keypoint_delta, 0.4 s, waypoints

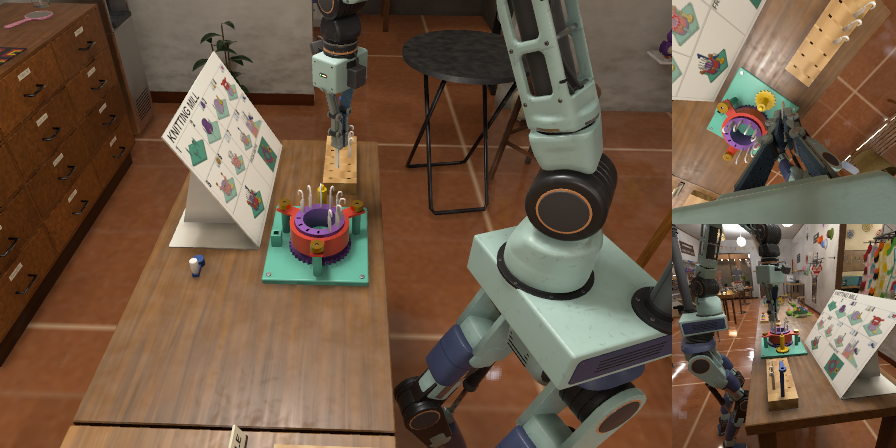R 10 525 931, 0 100 1, 66 -1 75, 2. Base. Camera 1573, 0 63 78, 100 0 0

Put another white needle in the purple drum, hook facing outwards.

R479470411500500508504500488 B500500500
